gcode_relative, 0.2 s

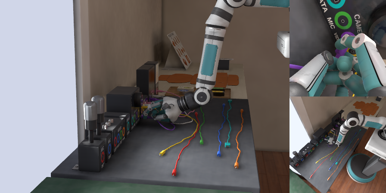R 692 210 33, 91 -5 -42, 7 -96 27, 28, tips 0 23 114, 12 -11 142, 6 18 145, 19 -13 94, 24 8 72. Base. Camera 360 1984 519, 19 -96 -21, -98 -19 0

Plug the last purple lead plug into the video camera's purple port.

G91 G1 X6.0 Y-0.4 Z-0.3 A0.0 B0.0 C0.0 S26.3
